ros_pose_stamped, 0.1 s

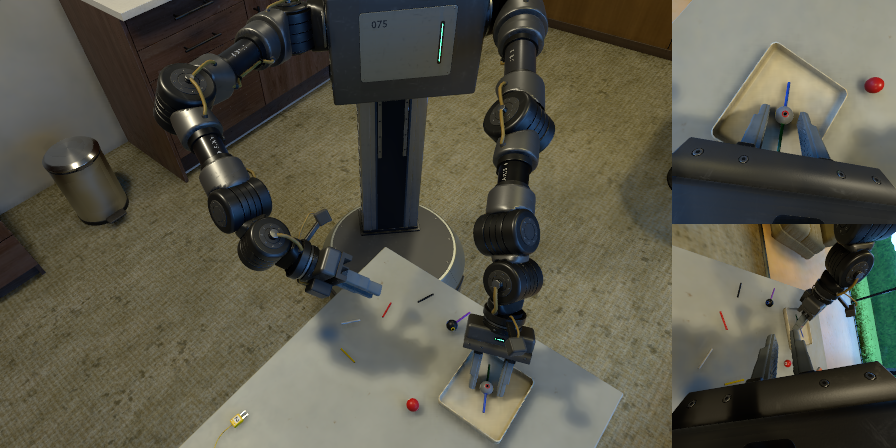R 677 -139 158, 13 82 -56, 40 47 79, 18. L 807 56 20, 48 -19 -86, -37 -93 0, 38. Camera 1158 -176 868, -67 -2 -74, 5 100 -7
right_pose: {position: {x: 0.6774, y: -0.1394, z: 0.1577}, orientation: {x: -0.213, y: -0.856, z: -0.470, w: 0.041}}
right_gripper: {position: 0.0179}
left_pose: {position: {x: 0.8072, y: 0.0561, z: 0.0197}, orientation: {x: 0.946, y: -0.183, z: 0.264, w: 0.050}}
left_gripper: {position: 0.0379}

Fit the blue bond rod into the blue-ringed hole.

right_pose: {position: {x: 0.6774, y: -0.1394, z: 0.1577}, orientation: {x: -0.213, y: -0.856, z: -0.469, w: 0.041}}
left_pose: {position: {x: 0.8072, y: 0.0562, z: 0.0197}, orientation: {x: 0.946, y: -0.183, z: 0.263, w: 0.050}}
